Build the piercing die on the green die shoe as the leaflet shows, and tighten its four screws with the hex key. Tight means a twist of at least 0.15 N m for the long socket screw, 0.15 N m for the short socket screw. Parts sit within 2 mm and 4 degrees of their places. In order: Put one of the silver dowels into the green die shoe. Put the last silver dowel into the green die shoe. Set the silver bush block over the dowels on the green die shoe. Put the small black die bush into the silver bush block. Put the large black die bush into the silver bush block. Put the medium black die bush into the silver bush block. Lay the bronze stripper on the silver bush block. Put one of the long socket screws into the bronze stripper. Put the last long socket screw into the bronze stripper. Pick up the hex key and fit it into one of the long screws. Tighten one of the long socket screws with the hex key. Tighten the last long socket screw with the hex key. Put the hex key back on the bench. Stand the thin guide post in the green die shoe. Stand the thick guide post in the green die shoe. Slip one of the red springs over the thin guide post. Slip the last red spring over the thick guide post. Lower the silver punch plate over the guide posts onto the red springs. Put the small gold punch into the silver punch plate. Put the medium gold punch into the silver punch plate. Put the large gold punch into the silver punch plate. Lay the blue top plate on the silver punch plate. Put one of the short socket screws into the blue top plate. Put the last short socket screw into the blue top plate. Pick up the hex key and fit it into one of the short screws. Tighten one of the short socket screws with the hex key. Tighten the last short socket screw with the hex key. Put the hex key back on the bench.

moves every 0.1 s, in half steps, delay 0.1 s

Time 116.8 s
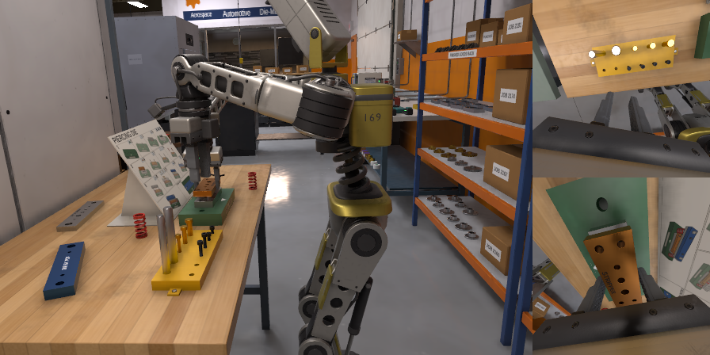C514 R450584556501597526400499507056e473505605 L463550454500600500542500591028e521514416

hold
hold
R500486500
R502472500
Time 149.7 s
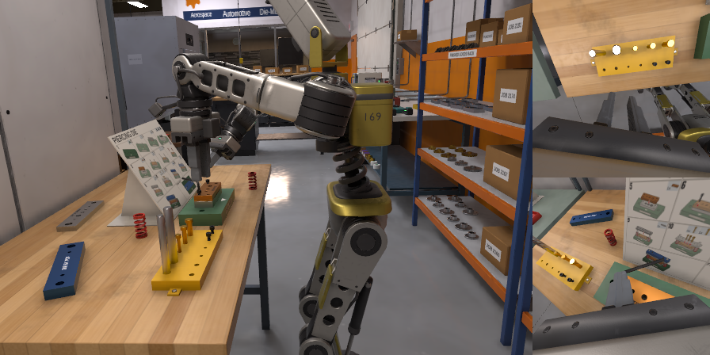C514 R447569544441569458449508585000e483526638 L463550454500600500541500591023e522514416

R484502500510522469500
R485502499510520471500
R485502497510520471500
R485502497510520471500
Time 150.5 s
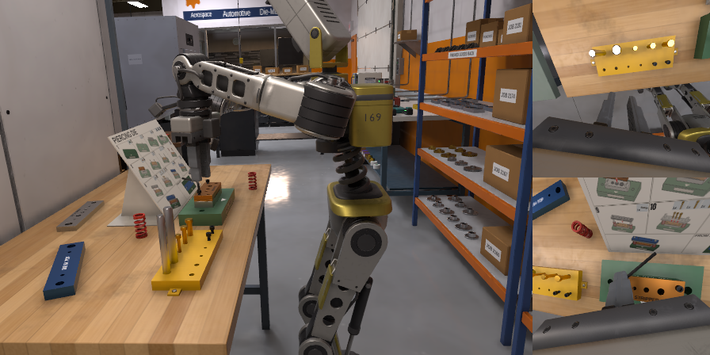C514 R440569543469594485483510598000e474520620 L463550454500600500541500591023e521514416

R487500497510520471500
R487500497510522471500
R487506497510520473500
R489516496509518475500
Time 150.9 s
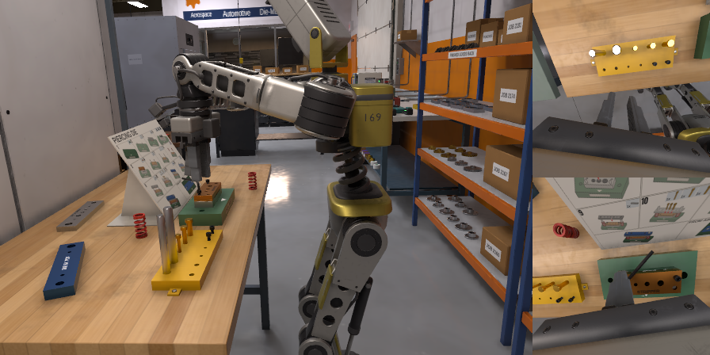C514 R437570542489599496500504600000e472519609 L463550454500600500541500591023e521514416

R493528497506514480500e496508462
R496538499e498512480
R498534500
hold
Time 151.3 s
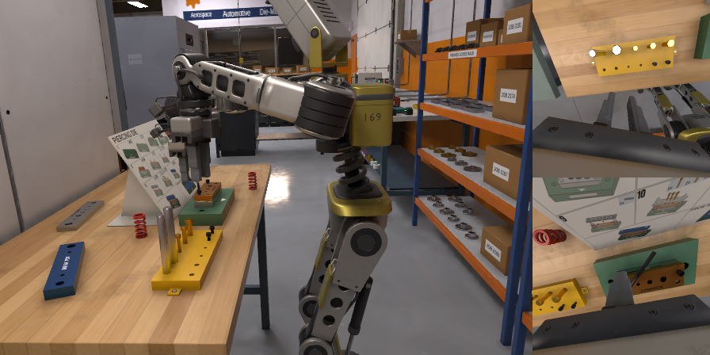C514 R436576542500600500508500600000e472522604 L463550454500600500541500591023e521514416

hold
hold
R503500512
R510500525
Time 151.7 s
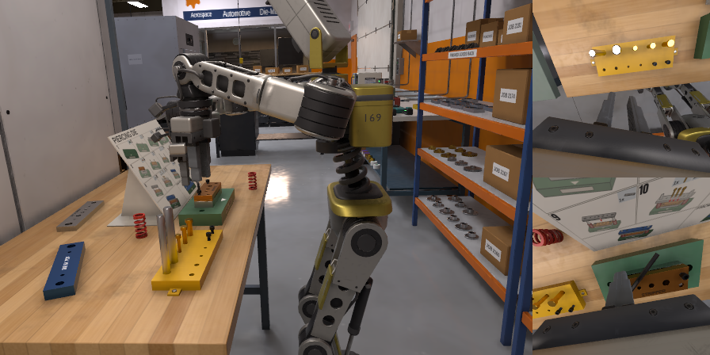C514 R436577542500600500508500600000e472522606 L463550454500600500541500591023e521514416

R519500531
R529500530
R541500526
R549500516
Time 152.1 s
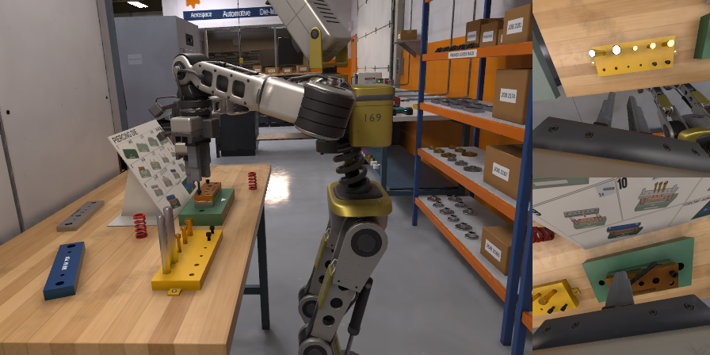C514 R441577548499600500508500600000e473523614 L463550454500600500541500591023e521514416

R553500501
R552502484
R545502470502500498500
R534502458e492494465
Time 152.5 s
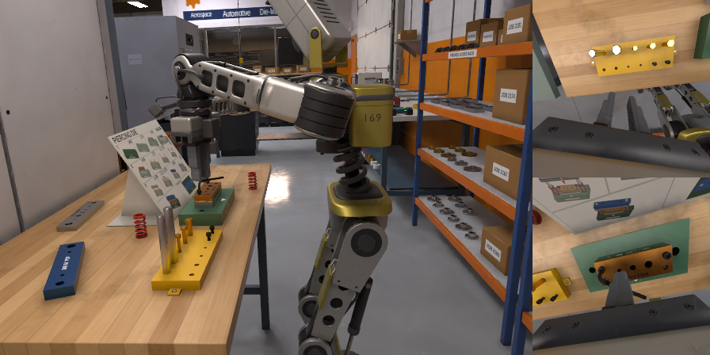C514 R452577547499600500508500600000e474524615 L463550454500600500541500591023e521514416

R519500449
R502500444
R484500448
R472500455
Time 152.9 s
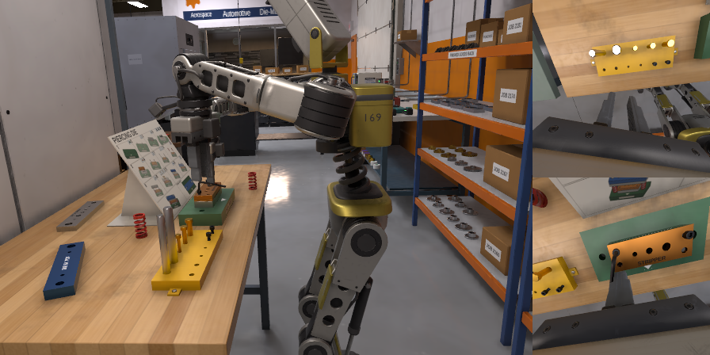C514 R455577536500600501508499600000e472523605 L463550454500600500541500591023e521514416

R458500466
R449500481
R446500498
R448500514
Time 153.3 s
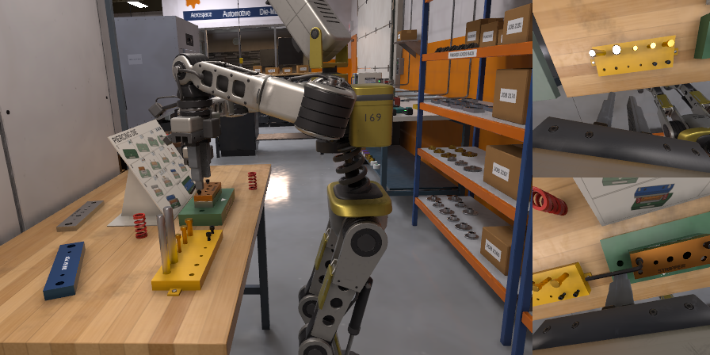C514 R445577530500600501508499600000e472523597 L463550454500600500541500591023e521514416

R453500529
R464500541
R481500551
R496500554
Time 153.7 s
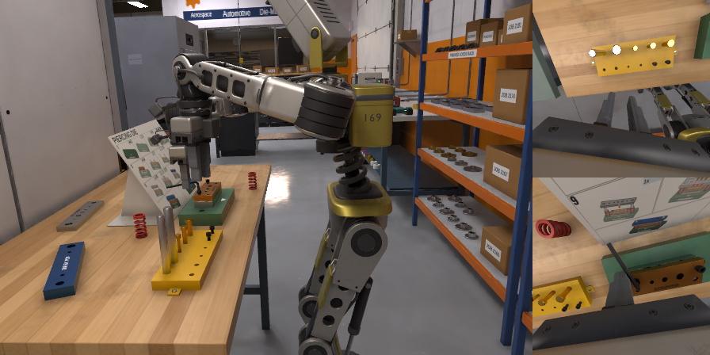C514 R436577537500600500508500600000e472523601 L463550454500600500541500591023e521514416

R512500553e505494558
R529500547
R541500536
R550500522
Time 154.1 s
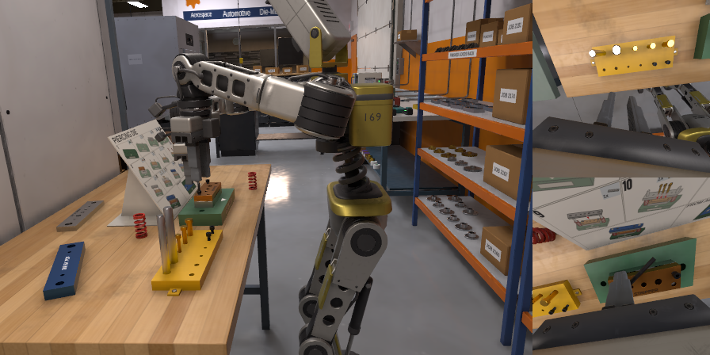C514 R440577548500600500508500600000e473522613 L463550454500600500541500591023e522513416

R554500504
R553502488
R547502473
R538500459
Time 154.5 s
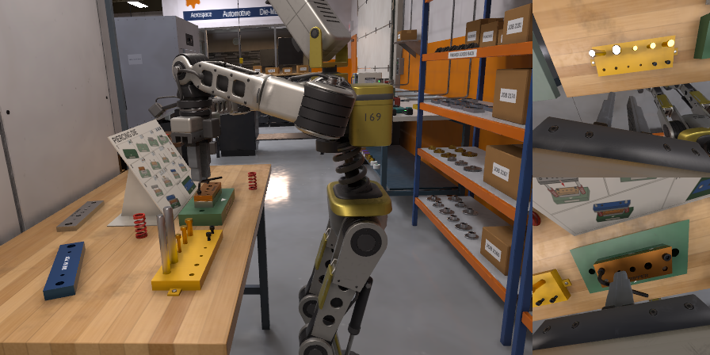C514 R451577548499600500508500600000e474524616 L463550454500600500541500591023e522513416

R522500450
R506500445
R490500447
R475500452
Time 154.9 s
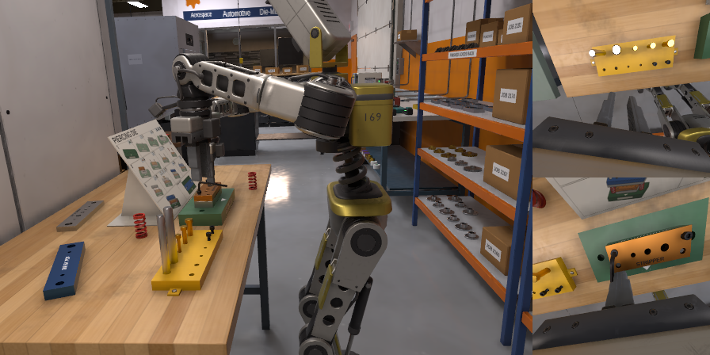C514 R455577537500600501508499600000e472524605 L463550454500600500541500591023e522513416

R459500464
R450500476e498488462
R445500494
R447500510
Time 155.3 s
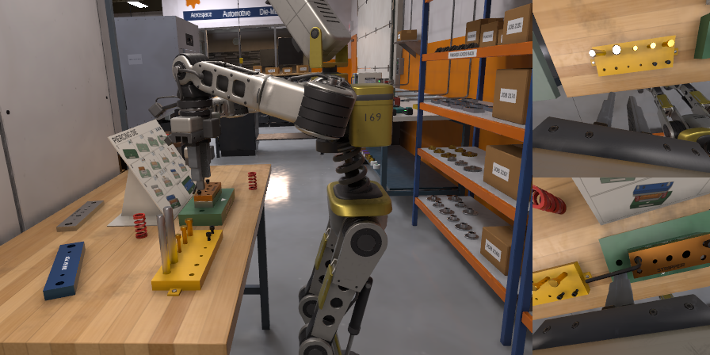C514 R446578530500600501508499600000e472523597 L463550454500600500541500591023e521514416

R452498525
R461500537
R476500548
R491502553
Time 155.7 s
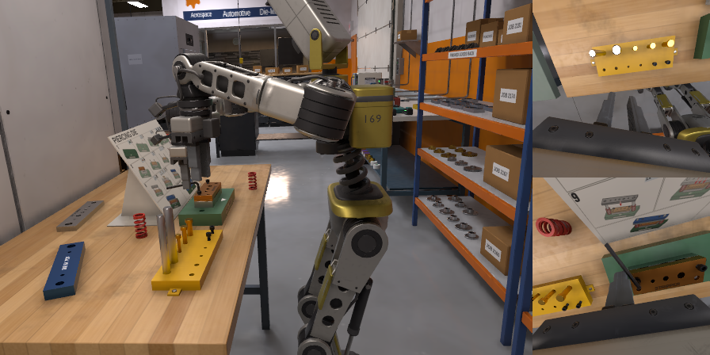C514 R437577536500600500508500600000e472522601 L463550454500600500541500591023e521514416

R508500554
R523500550
R537500539
R547500527
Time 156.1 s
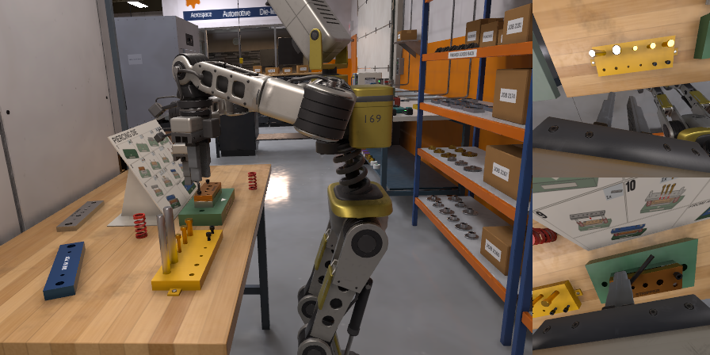C514 R439578547500600500508500600000e473523613 L463550454500600500541500591023e521514416

R553500509e506496529
R554500494
R550502477
R541502462
